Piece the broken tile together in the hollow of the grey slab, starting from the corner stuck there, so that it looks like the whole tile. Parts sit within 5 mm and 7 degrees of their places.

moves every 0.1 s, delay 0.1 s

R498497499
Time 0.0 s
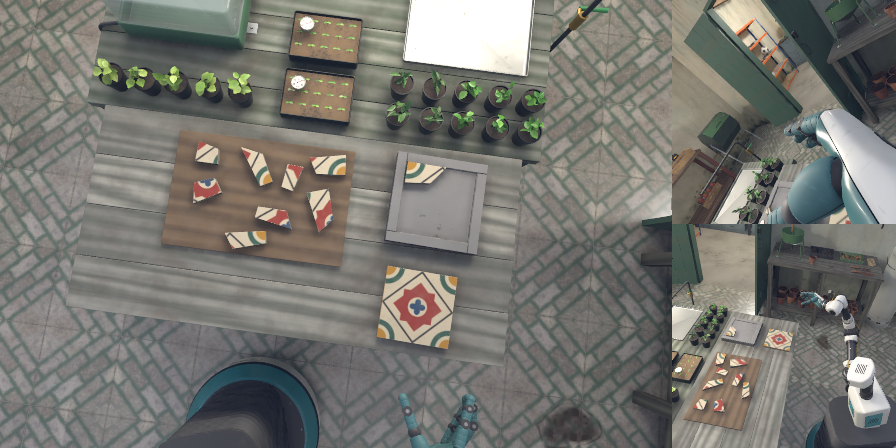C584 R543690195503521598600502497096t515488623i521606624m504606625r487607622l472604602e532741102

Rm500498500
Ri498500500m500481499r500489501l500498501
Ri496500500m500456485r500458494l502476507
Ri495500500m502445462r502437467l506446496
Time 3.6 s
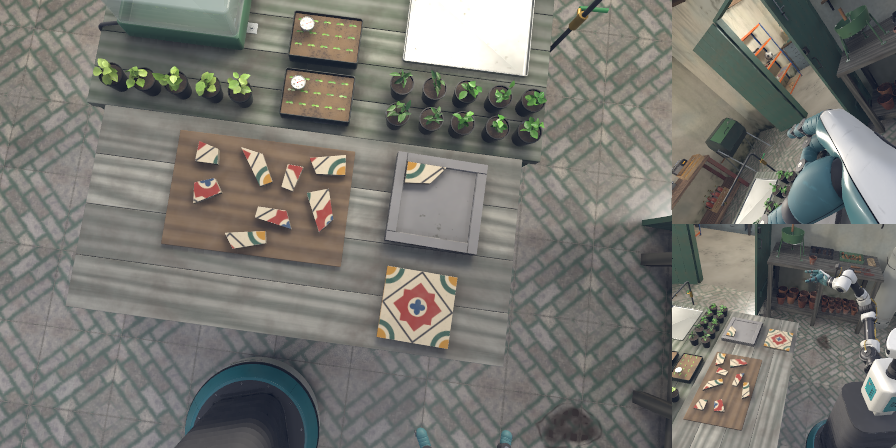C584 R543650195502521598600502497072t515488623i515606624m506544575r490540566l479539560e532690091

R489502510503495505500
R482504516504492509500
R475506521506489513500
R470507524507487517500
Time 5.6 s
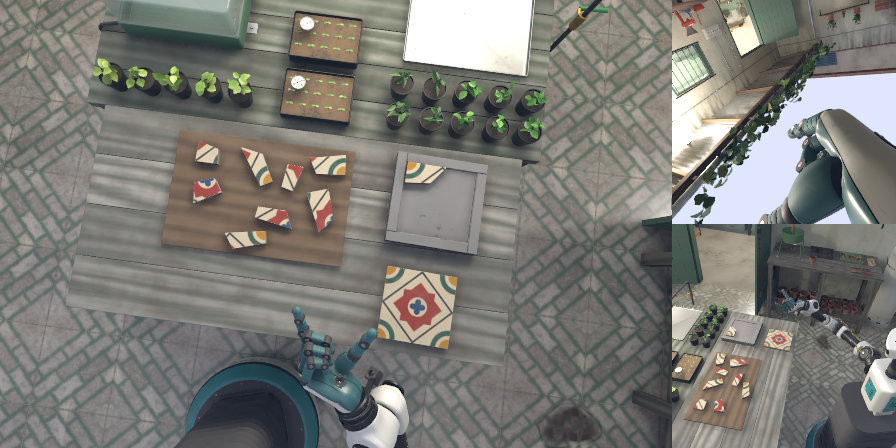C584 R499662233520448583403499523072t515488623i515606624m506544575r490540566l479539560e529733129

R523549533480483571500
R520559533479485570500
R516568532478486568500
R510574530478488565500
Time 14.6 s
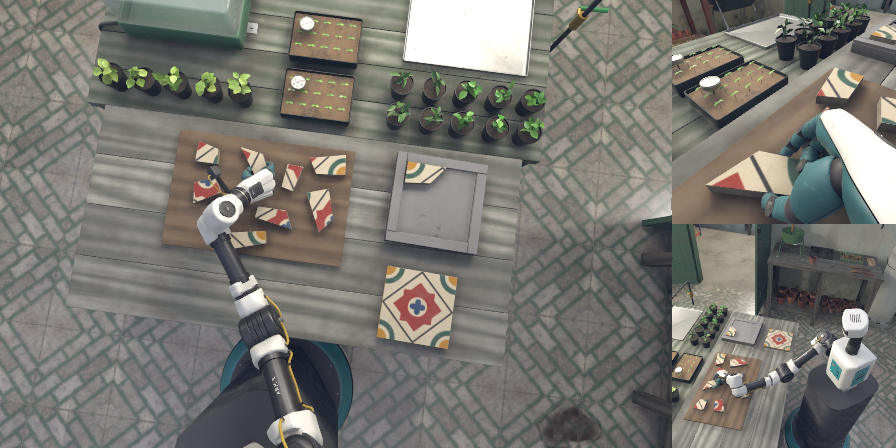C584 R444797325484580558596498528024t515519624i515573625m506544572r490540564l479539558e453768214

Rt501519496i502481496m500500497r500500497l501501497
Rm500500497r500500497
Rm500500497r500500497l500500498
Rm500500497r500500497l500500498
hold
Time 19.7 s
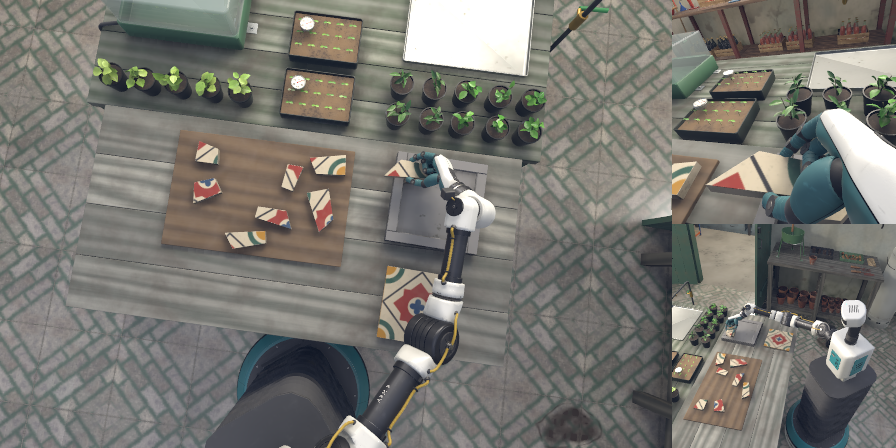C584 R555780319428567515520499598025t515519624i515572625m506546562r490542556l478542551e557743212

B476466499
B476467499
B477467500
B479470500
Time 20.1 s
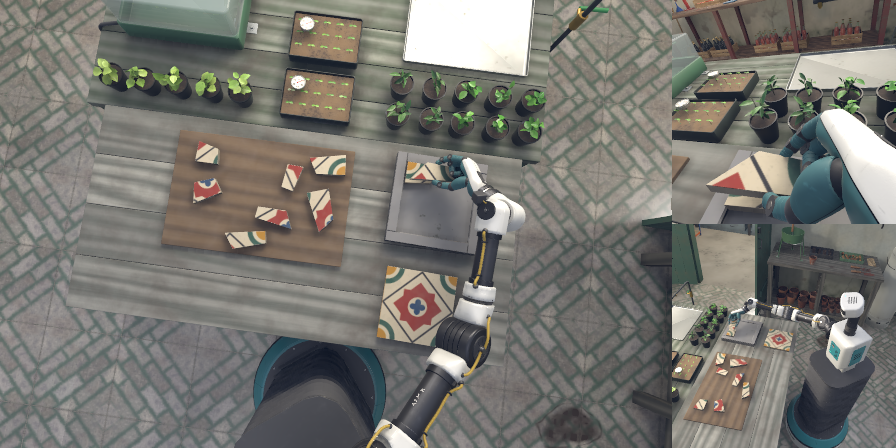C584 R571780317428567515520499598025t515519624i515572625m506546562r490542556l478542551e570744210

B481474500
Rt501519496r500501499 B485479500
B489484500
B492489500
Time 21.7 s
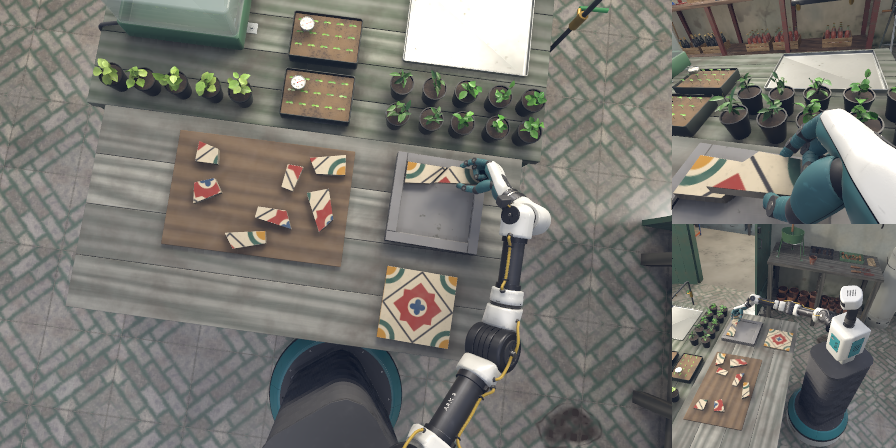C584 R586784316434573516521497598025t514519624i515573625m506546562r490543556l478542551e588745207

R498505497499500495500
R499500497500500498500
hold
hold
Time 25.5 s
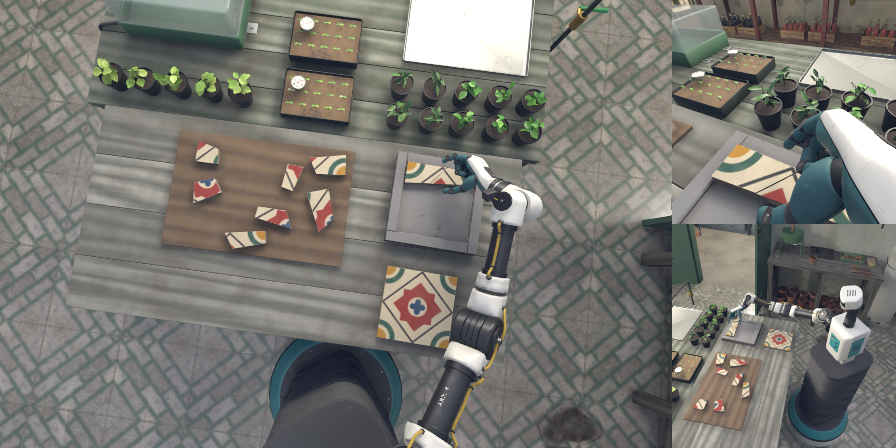C584 R572780315437578497494499600047t515504624i515590626m506543574r490540566l479539559e578743215

R445495491505469483500
R445496491506470484500
R445496490508470485500
R445496490509470486500
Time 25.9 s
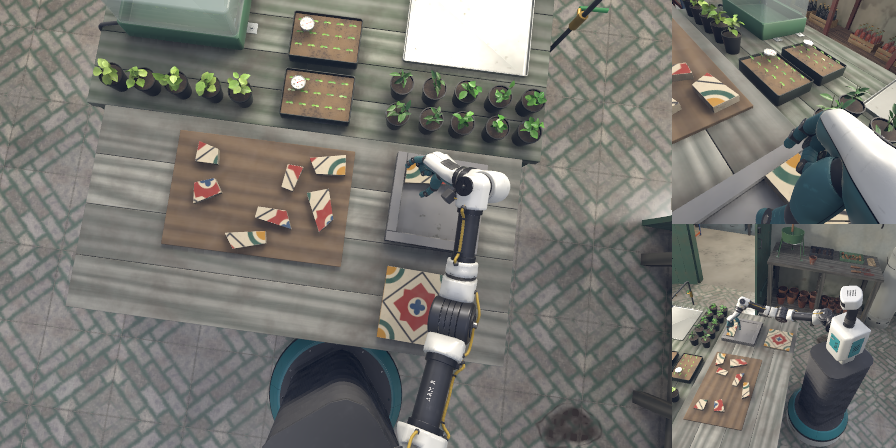C584 R548780312465592481449499586048t515504624i515590626m506543574r490540566l479539559e561744224

R445496489511470487500
R446496489512470488500
R446498488513470489500
R446497489514470491500
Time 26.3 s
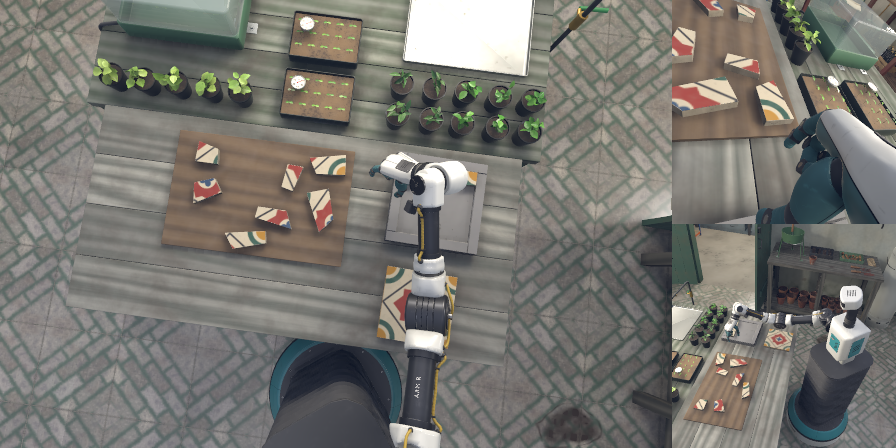C584 R530780309487598485421499561048t515504624i515590626m506543574r490540566l479539559e552747225

R447498489515470493500
R448498488516470495500
R448498488516470497500
R448498488516470498500
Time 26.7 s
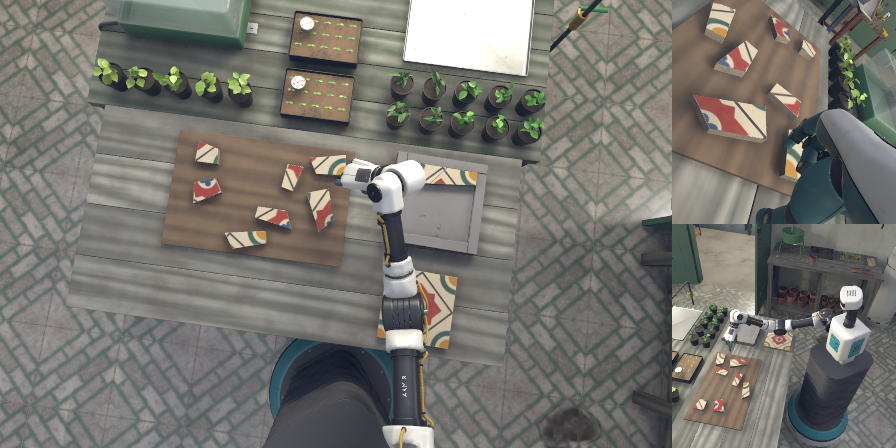C584 R506780306500600507401498517048t515504624i515590626m506543574r490540566l479539559e536752225

R452500489516471499500
R456503490515473501500
R469510492510481502500
R484516495505490501500
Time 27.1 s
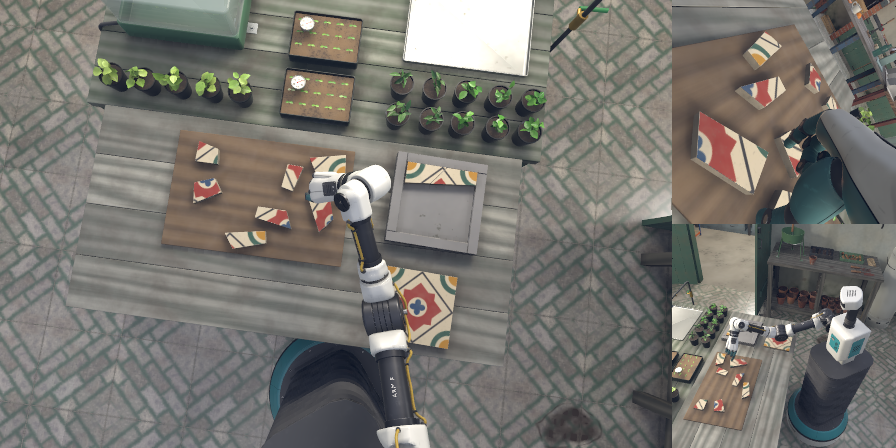C584 R488781304494596526402499481048t515504624i515590626m506543574r490540566l479539559e526755224

R496515498
R499507499
hold
hold
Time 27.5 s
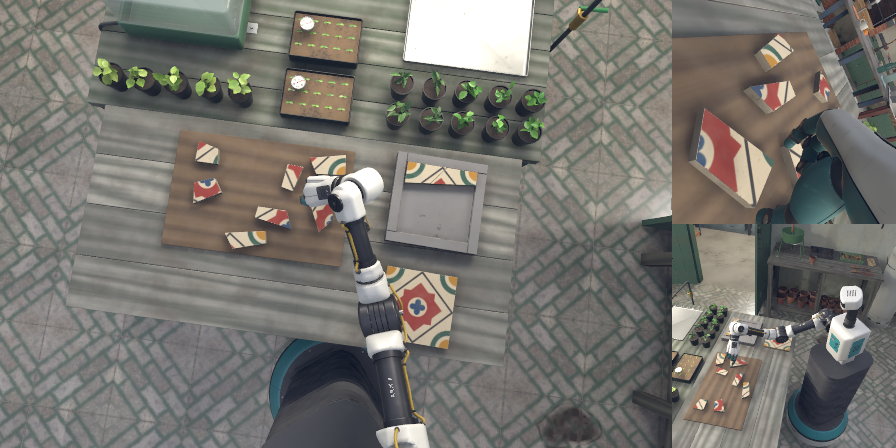C584 R487786303493596527402499478048t515504624i515590626m506543574r490540566l479539559e525756223

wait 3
R501498499
R501498500
hold
R500498499
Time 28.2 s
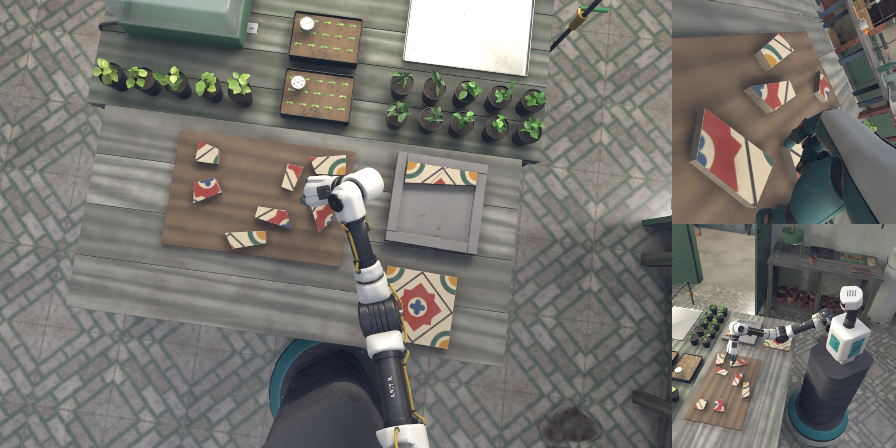C584 R488786304493596527402499478048t515504624i515590626m506543574r490540566l479539559e525755223

hold
hold
R502504490
R503510481
R504515477500500501500
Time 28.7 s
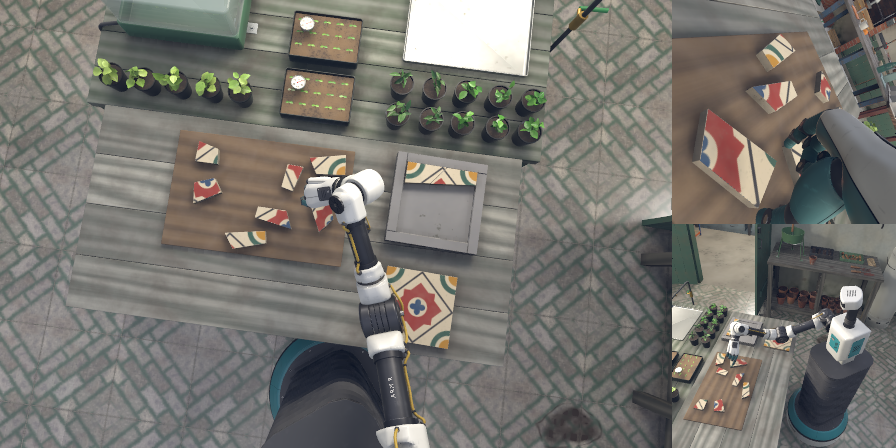C584 R488788301493596527402499478048t515504624i515590626m506543574r490540566l479539559e528760221

R503515480
R502516488
R500514495
R499507499
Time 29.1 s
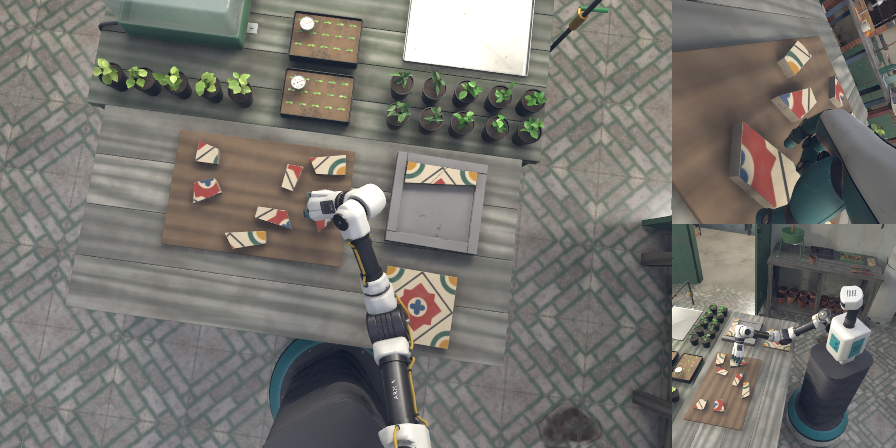C584 R489795296492596527402498478048t515504624i515590626m506543574r490540566l479539559e531767216

R500502498
hold
Rt500505500i500496500
hold
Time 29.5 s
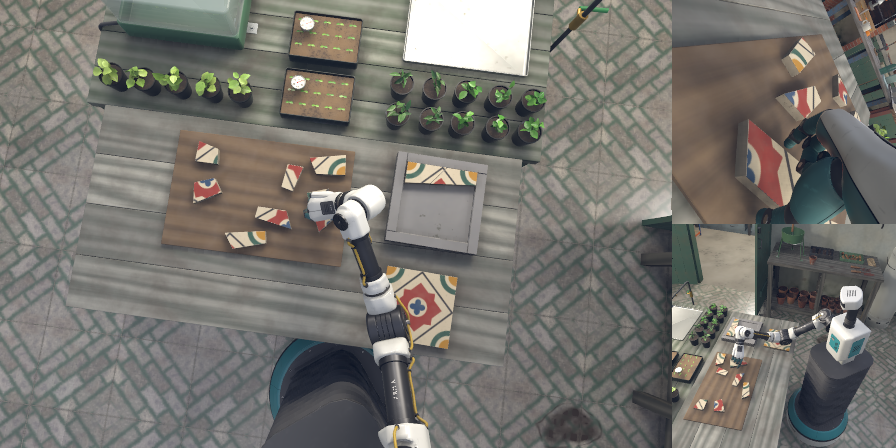C584 R489796295492596527402498478048t515504624i515590626m506543574r490540566l479539559e532768216

Rt500505500i500496500
R499498499t500504500i500496500
Rt500504500i500496500
Rt500504500i500496500
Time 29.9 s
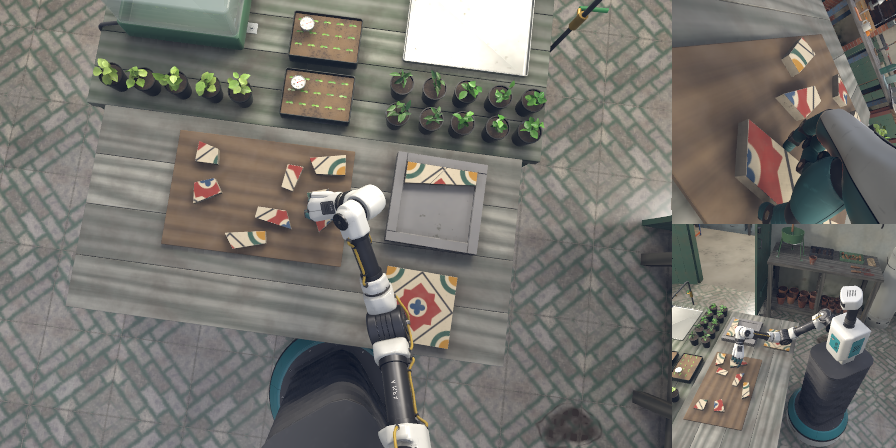C584 R489796295492596527402498478038t515510624i515584626m506543574r490540566l479539559e531767216

Rt500504500i500496500
Ri500495500
Rt500498500i500499500
Rt501506500i501494500m500500499
Rt501514499i501487499m500500497r500500497l501500498
Rt501519497i502481497
Rm500500497r500500497l501501497
Rt501520497i502480496m500500497r500500497l501500497
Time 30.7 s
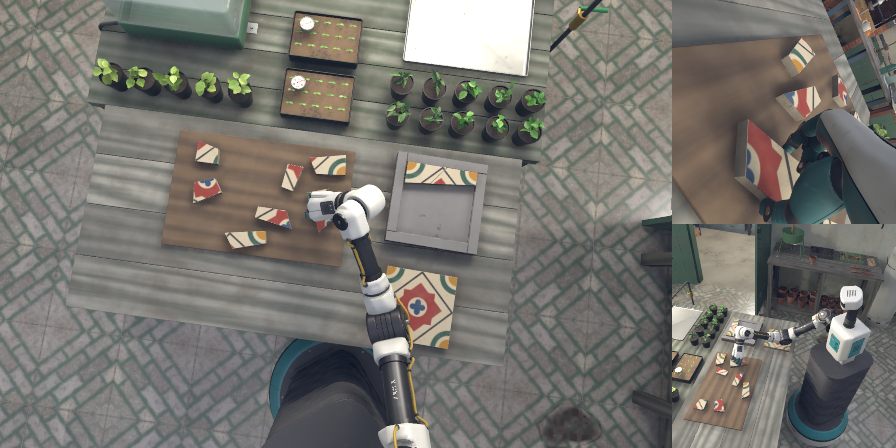C584 R489796296492596527402498478033t515513624i515579626m506544571r490540563l479539557e531767216

Rm500500497r500500497l501500497
Rm500500497r500500497l500500498
Rm500500497r500500497l500500498
hold
R500491499m500500497r500501498l500501498
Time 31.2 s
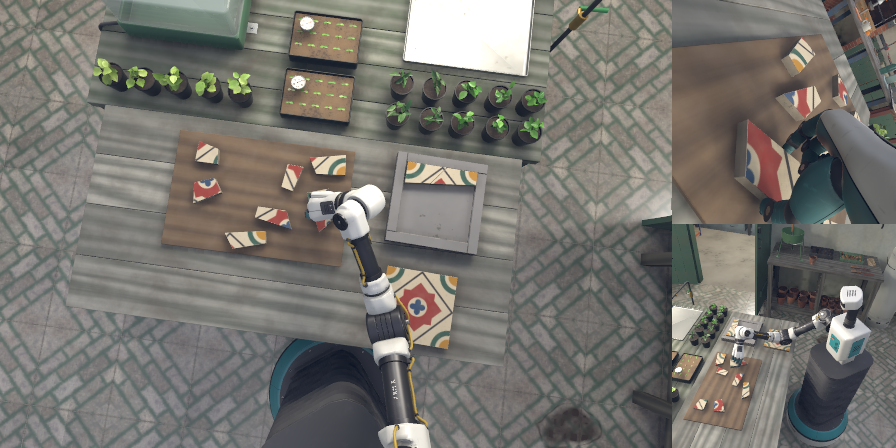C584 R489796295492596527402498478033t515513624i515579625m506544567r491540559l479539554e531767216

R500480499
R503466499501502500500
R509454499501505500500m500501498r499501499l500501499
R523459500500513500500
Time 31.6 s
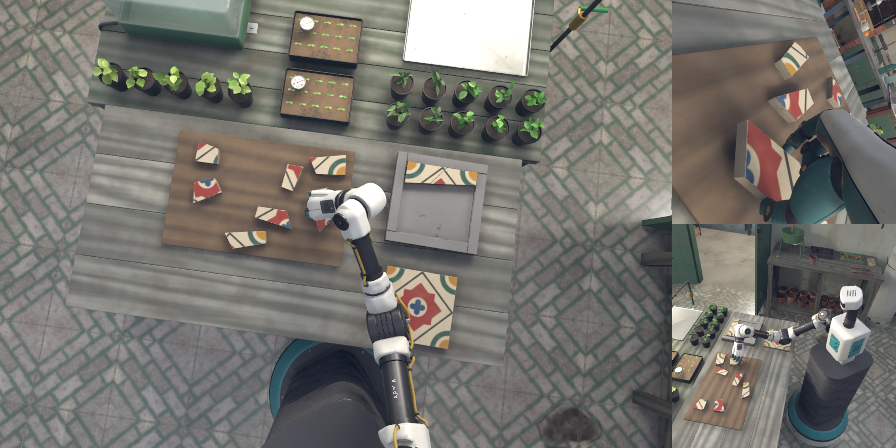C584 R490788296493596527402498480033t515513624i516579625m506544564r491540558l479540552e533765217

R539476502500524500500
R552493503500531500500r500502499l500501499
R556497504500533500500
R556497505500534500500
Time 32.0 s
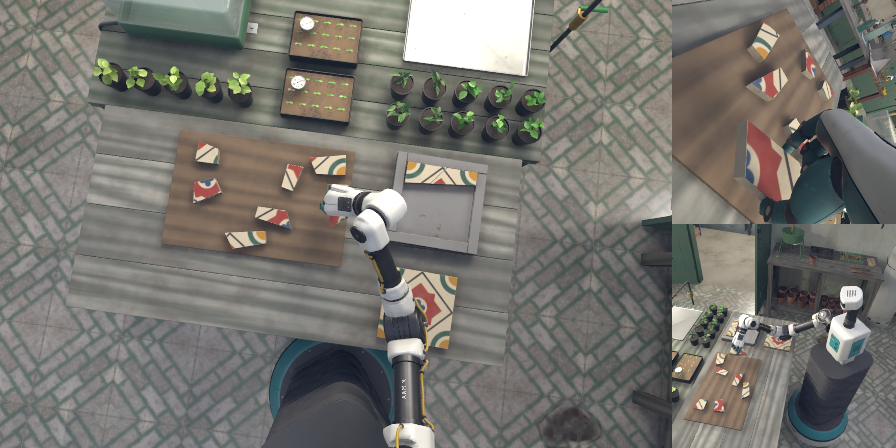C584 R504780297501596528400498508034t515513624i516579625m506545563r490542557l478541551e545767215

R554498505500534500500
R555498504501534500500
R556497504501534500500
R557497505500534500500
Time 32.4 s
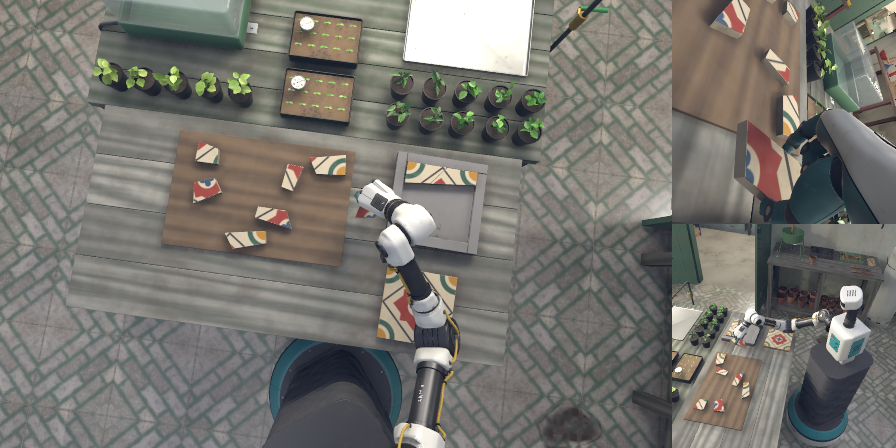C584 R530780299515596524418498558034t515513624i516579625m506545563r490543556l478542551e569767206

R556497505500534500500
R556498505500533500500
R556497505501533500500
R557497506500534500500
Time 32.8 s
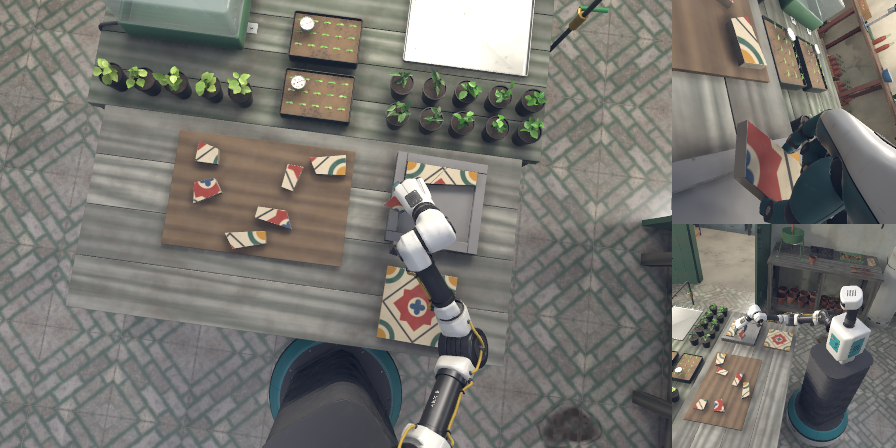C584 R554780301523596515454498589034t515513624i516579625m506545563r490543556l478542551e580762203

R556497505500534499500
R553499505500532499500
R547502504500529499500
R534507502500521500500
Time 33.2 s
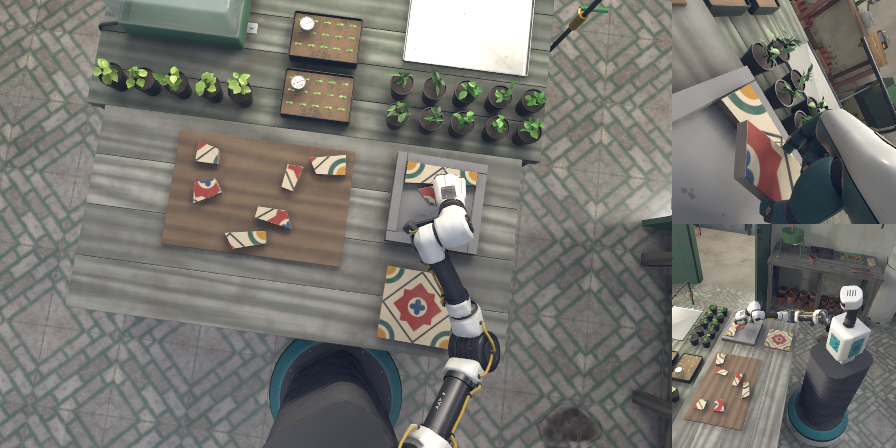C584 R577780303527596503498498600034t515513624i516579625m506545563r490543556l478542551e581759204

R518513500500512500500
R506513499
R501507498500501499500
hold
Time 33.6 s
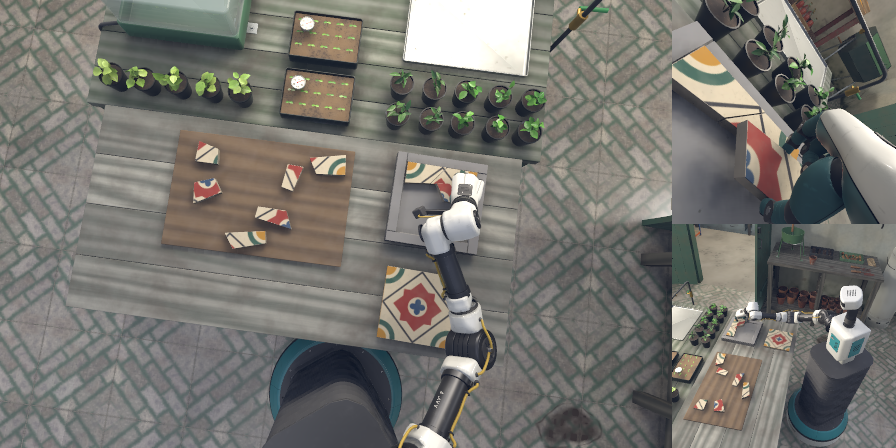C584 R584785304527596498513498599034t515513624i516579625m506545563r490543556l478542551e580761203

Rt502520497i501481497
hold
R499498499
R499499498
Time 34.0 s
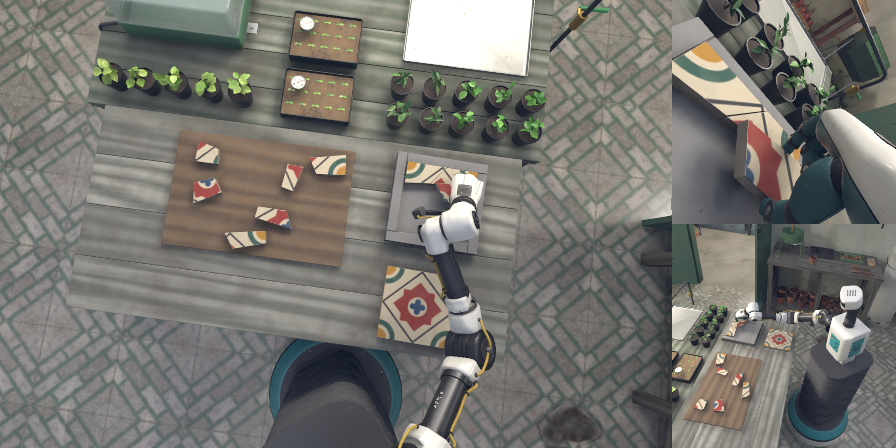C584 R584786304528596498513498599034t516513624i515579625m506545563r490543556l478542551e580761203

R499501498
R499503497
R499503499
R499502501501500500500
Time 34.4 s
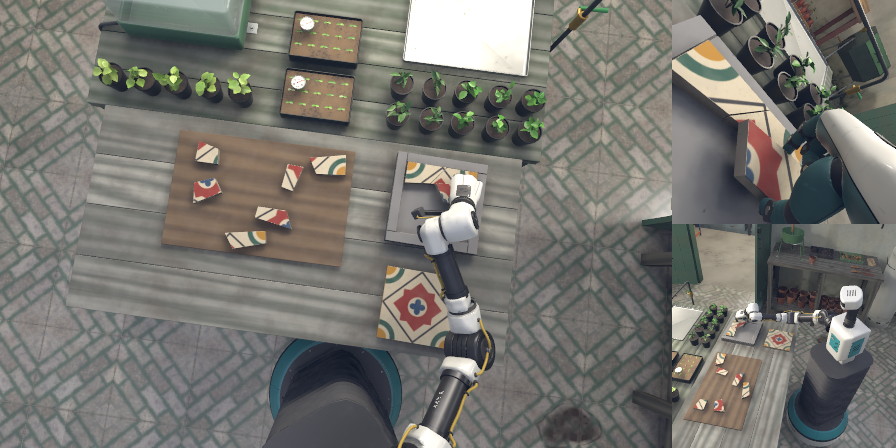C584 R584787303528596498513498599034t516513624i515579625m506545563r490543556l478542551e580762203

R499501501506500499500
R499502497512500497500
R499502494515500497500
R499502494514500498500t501519497i502483497
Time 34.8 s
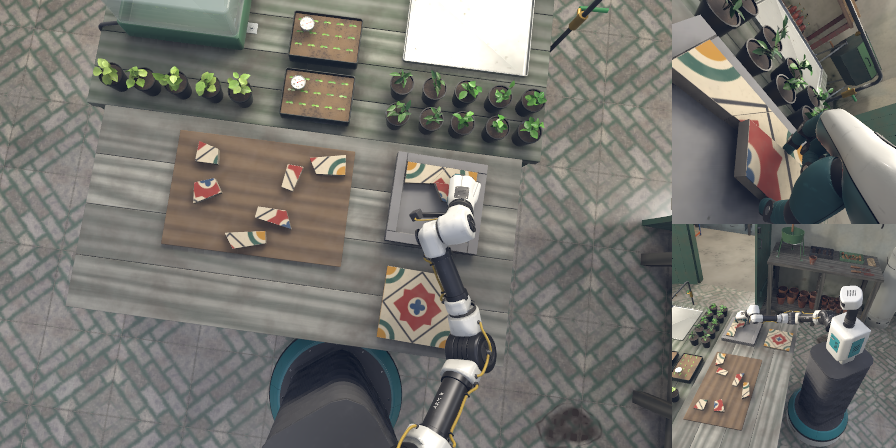C584 R584789304530595506513490599034t516513624i515579625m506545563r490543556l478542551e582763200

R499500497510500499500t500508499i501492499
R499499498t500499500i500501500
Rt500497500i500503500
Rt500496500i500504500
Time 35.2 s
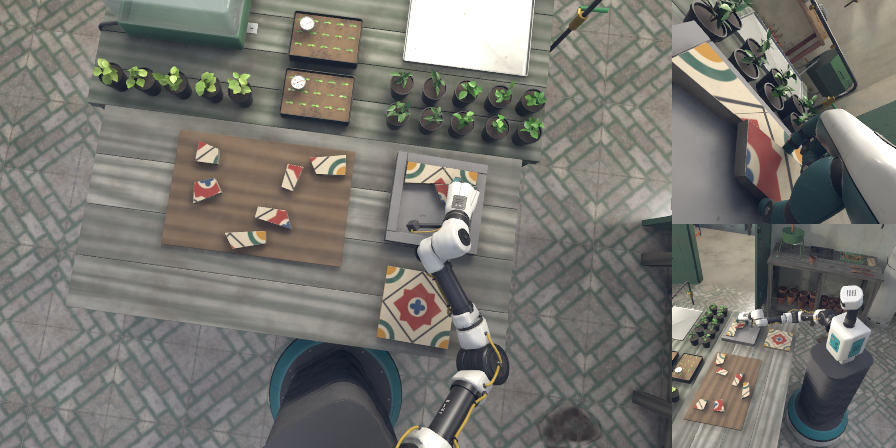C584 R584790303532593519513476596036t516511624i515580625m506545563r490543556l478542551e588763194

Rt500495500i500506500m500499504r500498502l500499501
Rm500499506r500497504l501498505
R500499499t499498500m500500506r500498506l500498504
Rm500500506l501498504
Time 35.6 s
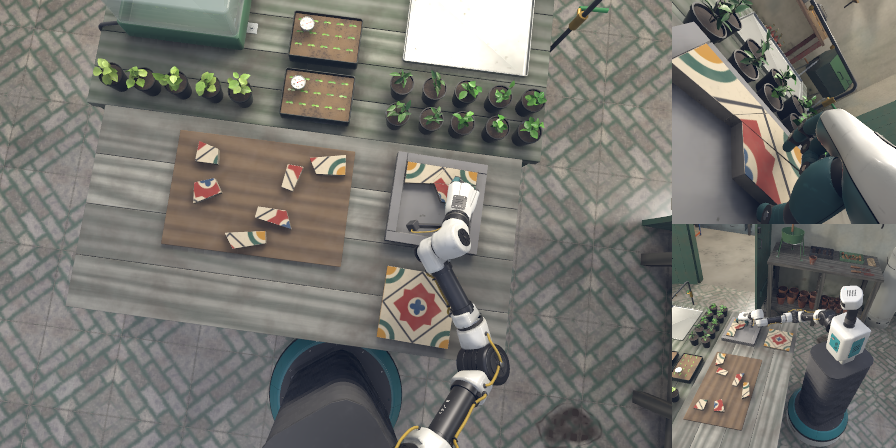C584 R584790303532593519513476596042t516507624i515586625m506544566r490541558l478541552e588763194

Rm500500505l500499504
Rt500501500m500500504r500500502l501500504
Rr500500502
Rr500500502
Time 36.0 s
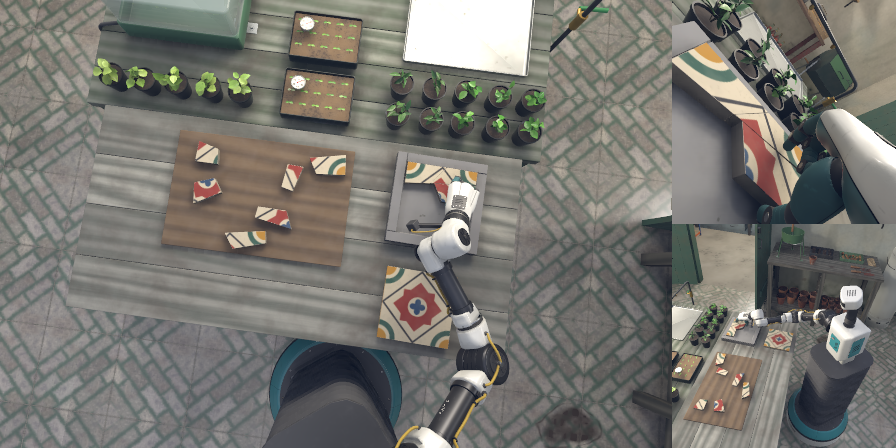C584 R584790303532593519513476596043t515507624i515586625m506544573r490540563l479539558e588763194

Rm500500501r500500502l500500501
R499495499r500500502
R499487499497500500500
R498478500492500502500
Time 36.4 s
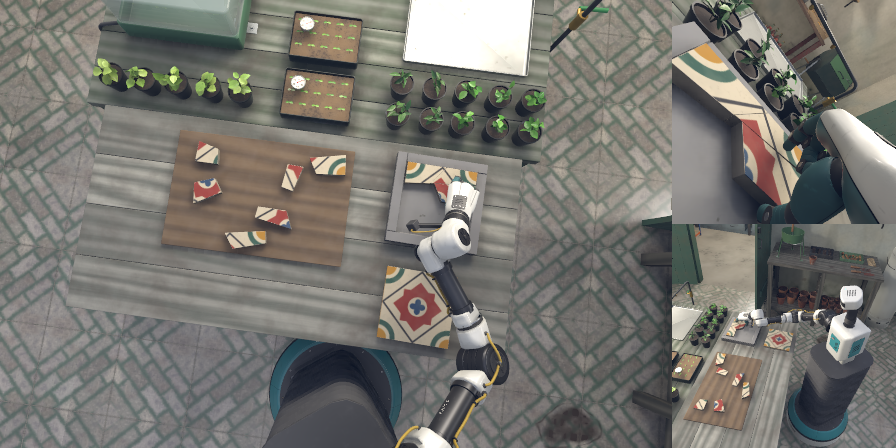C584 R584789303532593518513477597043t515507624i515586625m506544574r490540566l479539560e588762195

R491473500484500505500
R478475498482500509500i500499500
R457483494488499513500t500506500i500493500m500500499r500500499l500500499
R443492491496500516500t500501500i500499500m500499500r499500500l501500500
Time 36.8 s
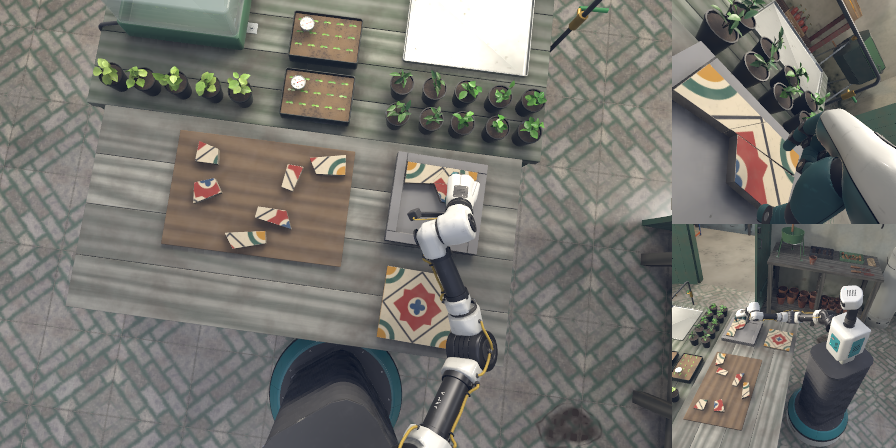C584 R575780303520598499514498599041t515508624i515584625m506544574r490540566l479539560e578761205

R437497489501501517500t500508500i500493500m500500499r500500499l500500499
R436497488503502517500t500501500i500501500m500500501r500500501l500500501
R437498489503502517500
R438498489503501517500t500498500
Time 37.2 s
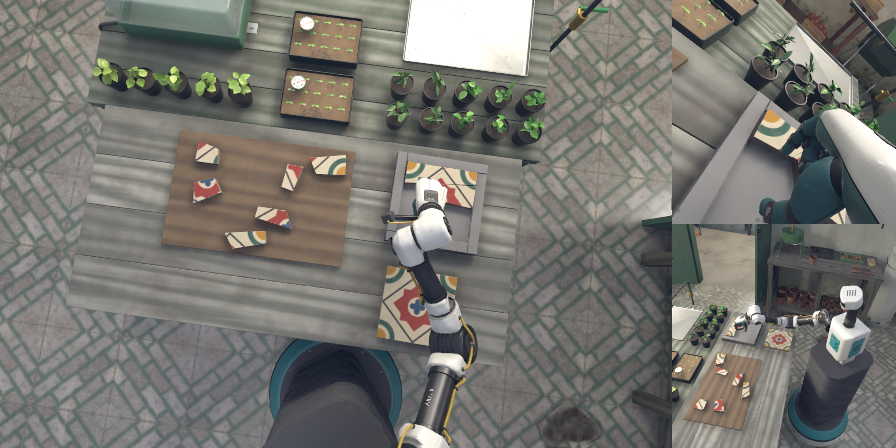C584 R548780299497600502516499599036t515512624i515582625m506544575r490540566l478539560e569768205

R437499489503501517500i500501500
R436499489503501517500l500500499
R436499489503501517500
R437499489503501517500
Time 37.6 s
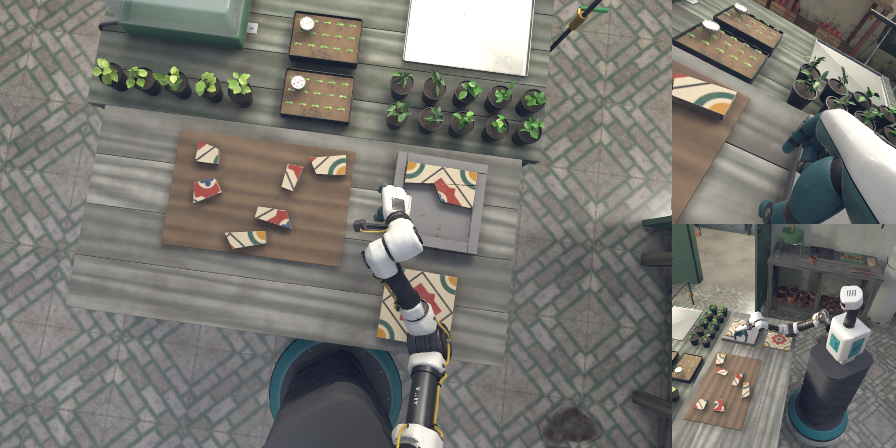C584 R525780296476597506518499598037t515511624i515583625m506544575r490540566l478539560e559775204

R436499489503501517500
R437499489503501517500
R437499489504501517500
R437500489504501517500
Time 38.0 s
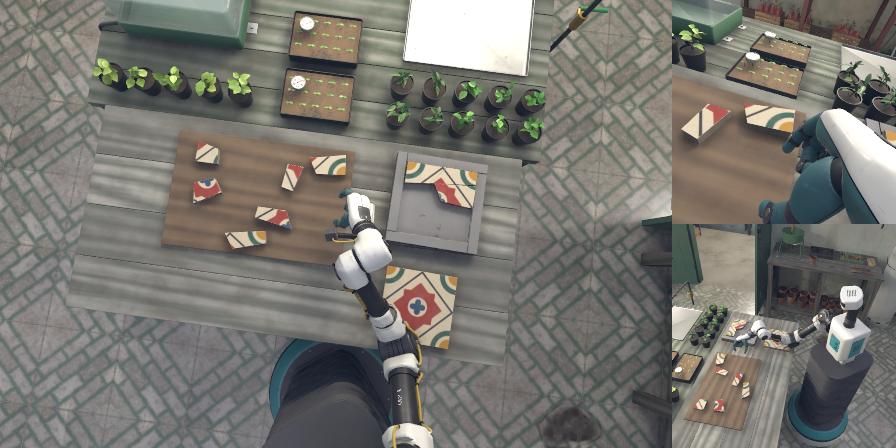C584 R495780292452587511520499598037t515511624i515583625m506544575r490540566l478539559e536784199

R436500489504501517500m500500499
R439502489503501515500
R445506490502501509500
R457511492501501502500
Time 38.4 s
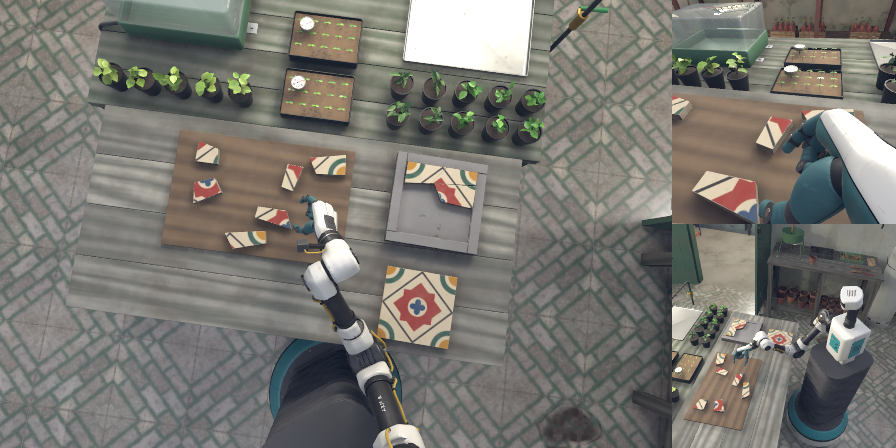C584 R470781288436575515522499598037t515511624i515583625m506544574r490540566l478539559e516787190

R475513496500501495500
R491512498499501492500
R499506499
R500501499499500498500
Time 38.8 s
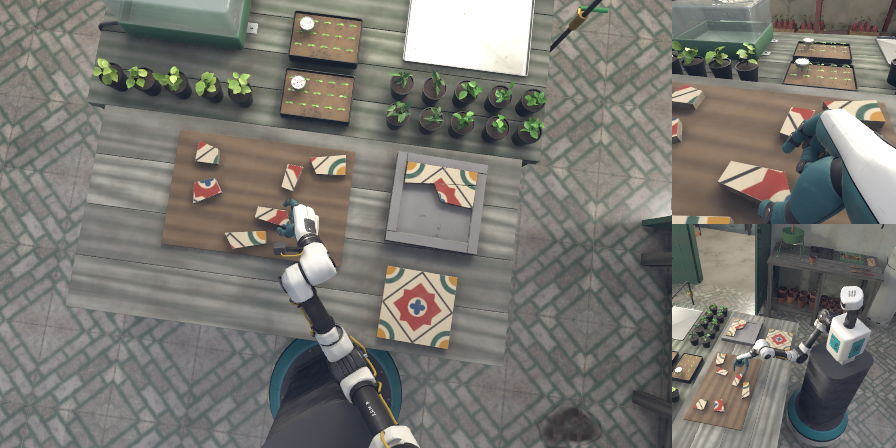C584 R464786288442580515523498597037t515511624i515583625m506544574r490540566l478539559e508786188

hold
hold
R492504500
R484510502
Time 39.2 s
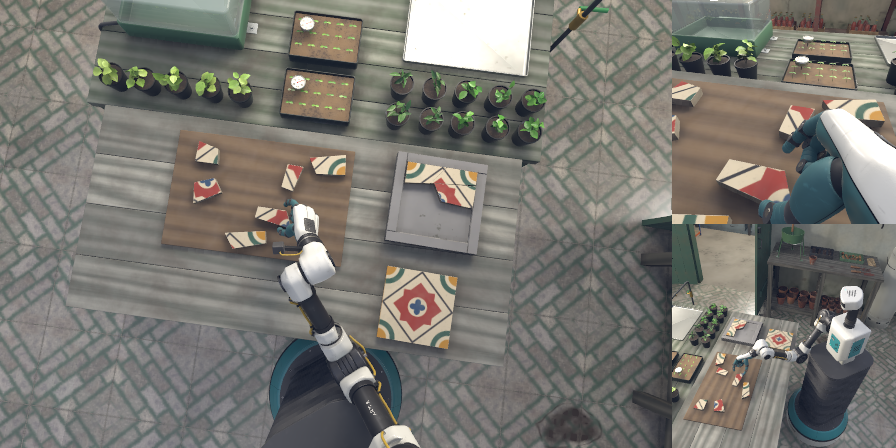C584 R463787288442580515523498597037t515511624i515583625m506544574r490540566l478539559e507785188

R480515503500500501500
R483516503
R489516502
R496513500
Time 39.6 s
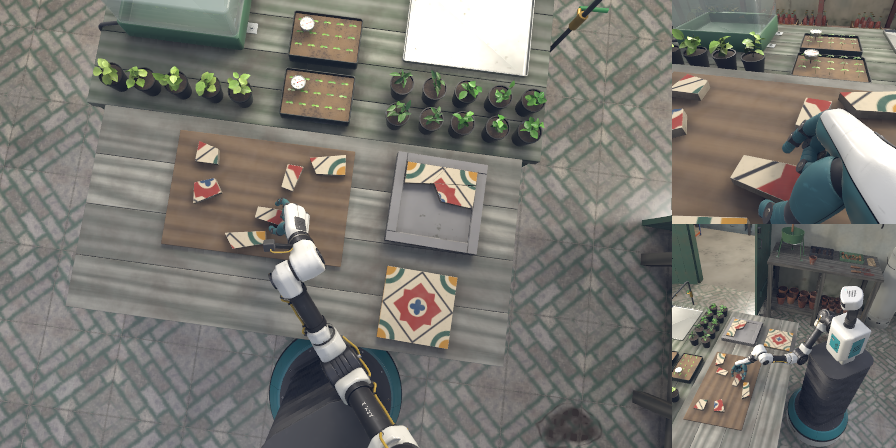C584 R456794290441580514522499597037t515511624i515583625m506544574r490540566l478539559e503784187

R500508499
hold
hold
Rt500505500i500495500
hold
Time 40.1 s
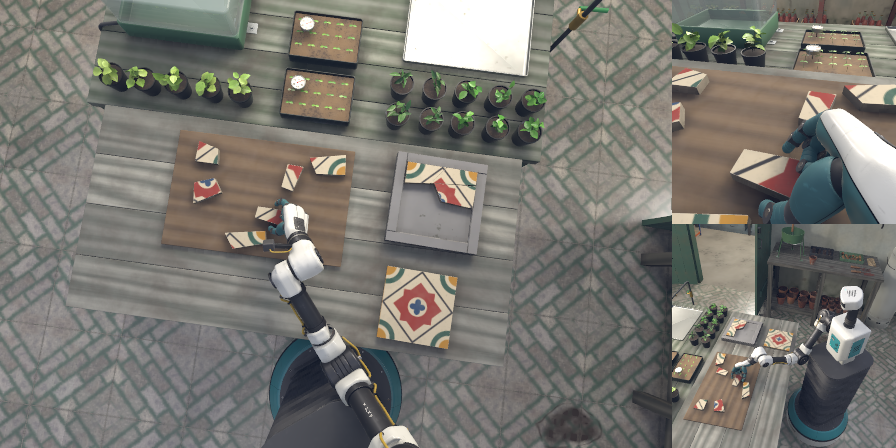C584 R456796290441580514523499597037t515511624i515583625m506544574r490540566l478539559e504785186

Ri500495500
Rt500504500i500495500
Ri500495500
Rt500504500i500495500
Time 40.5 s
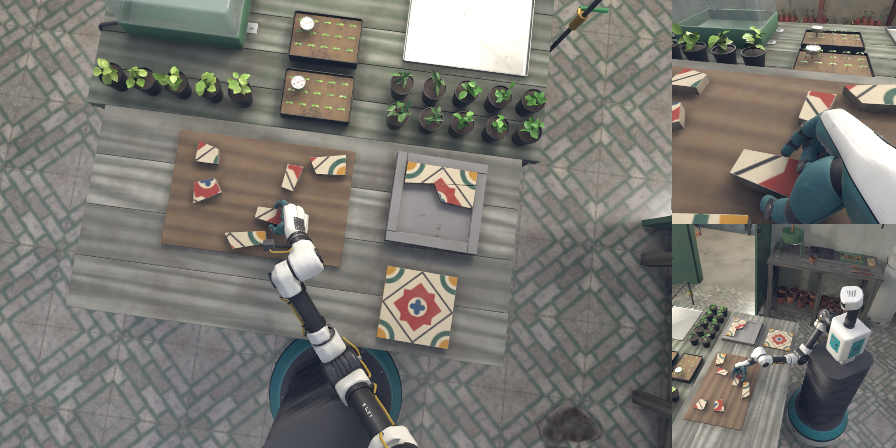C584 R456796290441580514523499597029t515516624i515577625m506544574r490540566l478539559e504785186

Rt500504500i500495500
Rt500504500i500495500
Rt500504500i500499500
Rt500506499i501493499r500500499
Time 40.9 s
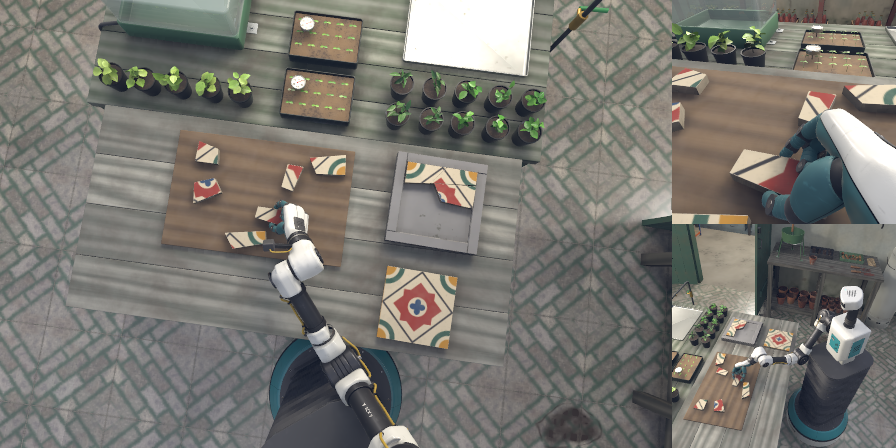C584 R456796290441580515523499597022t515521624i515572626m506543573r490540565l478539559e504785186

Rt501513497i502486497m500500497r500500497l501500498
Rt501518496i502480495
Rt501518496m500500497r500500497l501501497
Rt501519496i502480495m500500497r500500497
Rm500500497r500500497l501500498
Rm500500497r500500497l500500498
hold
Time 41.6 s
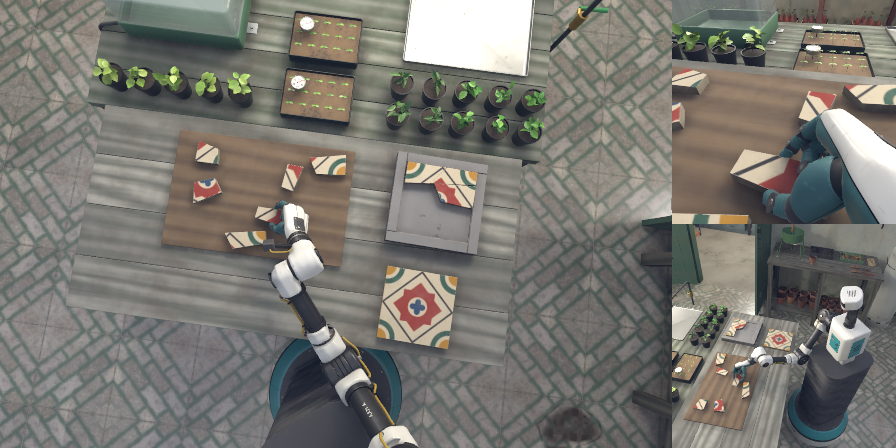C584 R456796290441580514523499597021t515521624i515571625m506544567r490540560l479540555e504785186

Rm500500497r500501497l500500498
R500492499
R500481499501500501500m500500497r500501498l500501498
R502468499502500505500
R507459499503500512500t502519495m500501498r500501498l500501498
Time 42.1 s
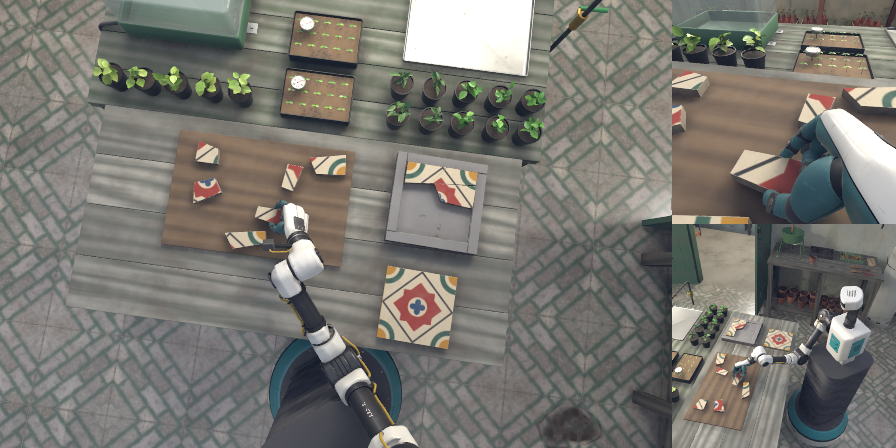C584 R456792290441579515523498597021t515521624i514571625m506544564r490541558l479541552e504784187

R523463502503499513500
R543476506502498508500
R558490509m500501500r499502499l500501500
R564495510500498500500
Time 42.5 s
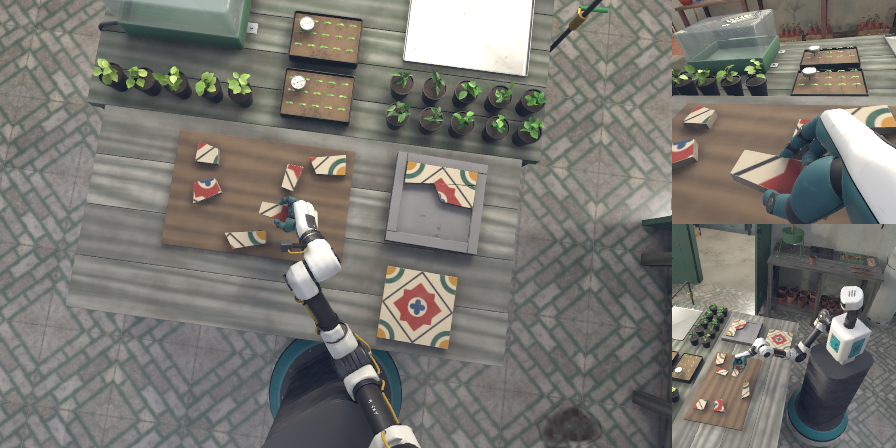C584 R468780292430570517522498598021t515521624i514571625m506545563r490542556l478541551e520787192

R564497509500498499500
R564497509500498499500
R563497509499498498500
R564497510499498498500
